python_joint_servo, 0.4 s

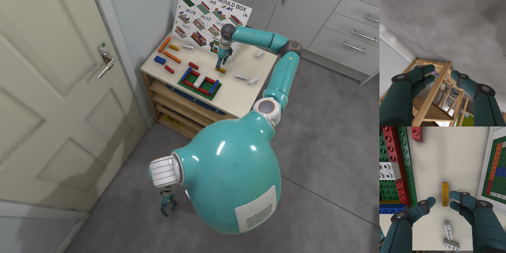R joints 109 85 -71 103 98 -88 99, 526 -308 822, 1 1 -100, 57 -82 0, 27, tips 0 -23 145, 12 21 146, -12 21 147. L joints 47 15 -123 27 -77 51 -42, 7 320 234, -68 31 -66, 1 -90 -43, 30, tips 0 24 146, 12 -23 147, -12 -23 147. Torso joints 318. Base. Camera -109 263 1828, 35 -21 -91, -48 -88 2
right.servo_j([1.896, 1.483, -1.246, 1.794, 1.712, -1.530, 1.731])
right.gripper.move(0.027)
right.move_thumb(0.000, -0.023, 0.145)
right.move_index(0.012, 0.021, 0.146)
right.move_middle(-0.012, 0.021, 0.147)
left.servo_j([0.827, 0.266, -2.142, 0.467, -1.352, 0.887, -0.740])
left.gripper.move(0.030)
left.move_thumb(0.000, 0.024, 0.146)
left.move_index(0.012, -0.023, 0.147)
left.move_middle(-0.012, -0.023, 0.147)
torso.move(0.318)
base.move(0.000, 0.000, 0.000)

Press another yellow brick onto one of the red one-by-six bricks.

right.servo_j([1.869, 1.493, -1.252, 1.797, 1.701, -1.504, 1.759])
right.move_thumb(0.000, -0.022, 0.146)
right.move_middle(-0.012, 0.022, 0.147)
left.move_thumb(0.000, 0.024, 0.145)
left.move_index(0.012, -0.023, 0.146)
left.move_middle(-0.012, -0.023, 0.146)
